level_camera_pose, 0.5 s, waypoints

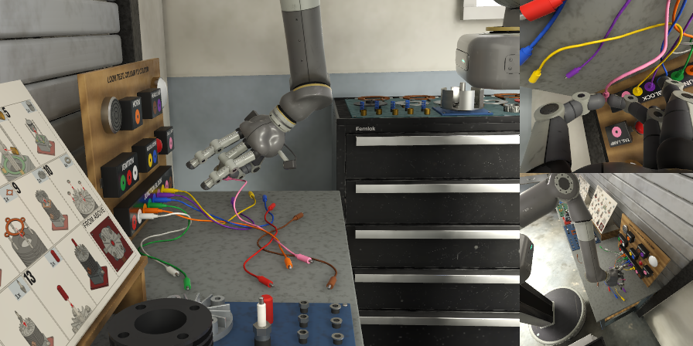R -90 332 1301, -70 70 13, -47 -32 -82, 2, tips 0 -14 158, 30 95 176, 0 11 162, -30 95 176. Base. Camera 411, -1 24 97, 100 3 0
R478583575430570513453468418002t500500500i500500500m500500500r500500500 B500500500

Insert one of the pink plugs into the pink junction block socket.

R457586572431569478497467406000t500523483m500463467r500501499
